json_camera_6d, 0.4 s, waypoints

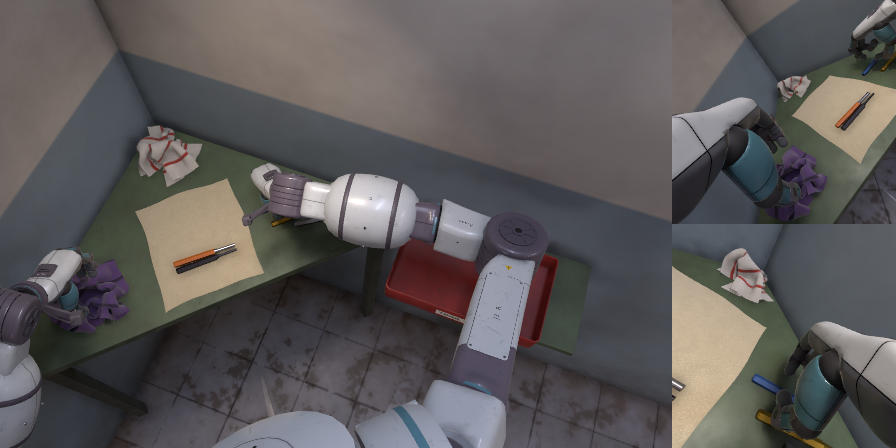R -158 -52 1409, 0 43 90, -40 -83 39, 13, tips 24 35 133, 26 82 135, 9 55 93. L -506 133 1158, 0 43 90, 5 90 -43, 60, tips 21 -18 153, 30 -98 155, 6 -99 154. Base. Camera 1286, 0 -43 -90
{"right": {"position": [-0.158, -0.052, 1.409], "rotation": [-0.916, 0.364, -0.170, -0.401, -0.828, 0.392], "gripper": 0.013, "thumb": [0.024, 0.035, 0.133], "index": [0.026, 0.082, 0.135], "middle": [0.009, 0.055, 0.093]}, "left": {"position": [-0.506, 0.133, 1.158], "rotation": [0.999, -0.043, 0.018, 0.046, 0.902, -0.429], "gripper": 0.060, "thumb": [0.021, -0.018, 0.153], "index": [0.030, -0.098, 0.155], "middle": [0.006, -0.099, 0.154]}, "base": [0.000, 0.000, 0.000]}

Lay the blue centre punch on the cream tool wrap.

{"right": {"position": [-0.145, -0.057, 1.429], "rotation": [-0.916, 0.366, -0.166, -0.402, -0.831, 0.384], "gripper": 0.013, "thumb": [0.024, 0.034, 0.133], "index": [0.026, 0.082, 0.135], "middle": [0.009, 0.055, 0.092]}, "left": {"position": [-0.506, 0.134, 1.158], "rotation": [0.999, -0.042, 0.019, 0.046, 0.902, -0.430], "gripper": 0.060, "thumb": [0.021, -0.019, 0.153], "index": [0.030, -0.098, 0.155], "middle": [0.006, -0.099, 0.154]}, "base": [0.000, 0.000, 0.000]}
